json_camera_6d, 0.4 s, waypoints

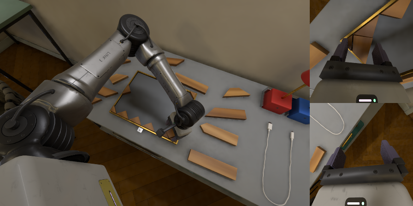R 427 430 328, 44 21 88, 42 81 -40, 94. L 81 123 615, -24 51 83, -33 -84 43, 66. Base. Head 56 63. Camera 651, 0 -45 -89
{"right": {"position": [0.427, 0.430, 0.328], "rotation": [0.797, -0.543, -0.267, 0.419, 0.814, -0.403], "gripper": 0.094}, "left": {"position": [0.081, 0.123, 0.615], "rotation": [-0.915, 0.170, -0.366, -0.328, -0.843, 0.426], "gripper": 0.066}, "base": [0.000, 0.000, 0.000], "head": [0.974, 1.106]}

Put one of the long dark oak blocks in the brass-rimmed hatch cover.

{"right": {"position": [0.427, 0.430, 0.328], "rotation": [0.795, -0.547, -0.264, 0.425, 0.811, -0.402], "gripper": 0.094}, "left": {"position": [0.038, 0.074, 0.577], "rotation": [-0.797, 0.356, -0.487, -0.559, -0.739, 0.375], "gripper": 0.066}, "base": [0.000, 0.000, 0.000], "head": [0.968, 1.106]}
